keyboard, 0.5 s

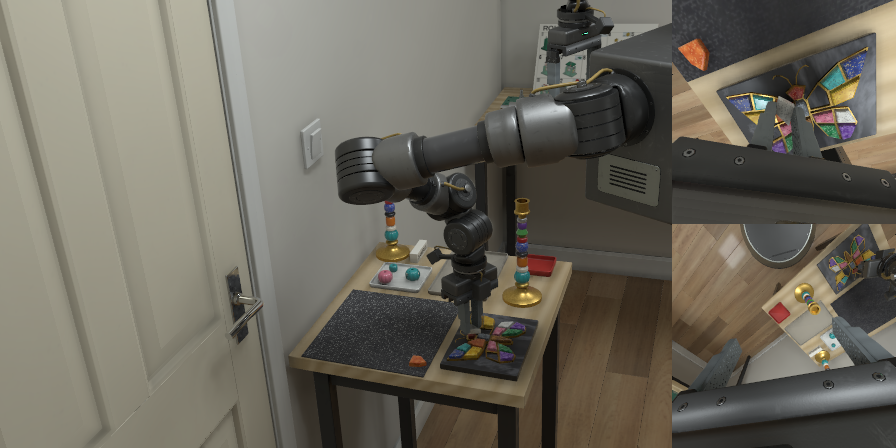R 433 504 1648, 0 100 0, -78 0 -63, 110. L 190 930 1461, 0 100 0, 83 0 56, 20. Camera 989, -4 42 91, 100 9 0

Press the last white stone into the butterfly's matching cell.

L> d29 f13 s49 e36 x6
